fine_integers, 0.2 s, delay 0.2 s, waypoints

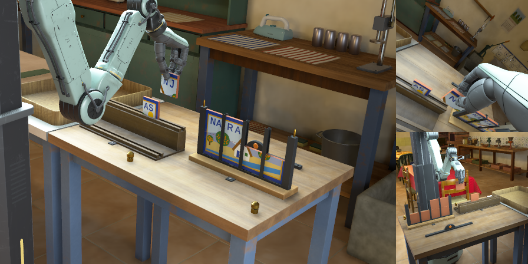R 585 -64 268, 3 -5 -100, 96 -27 4, 3, tips 20 45 148, 30 67 150, 9 67 150, -14 51 67. Base. Camera -867 -949 718, 83 44 -35, 49 -87 7
58528,-6366,26773,24531,18674,-127,289,1952,4471,14849,2998,6669,14997,860,6672,15018,-1364,5122,6713,0,0,0

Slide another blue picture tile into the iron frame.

57481,-21077,30113,24875,18107,-166,0,2325,7188,13696,2767,5308,14428,711,5279,14326,-1361,5126,6704,3,0,0
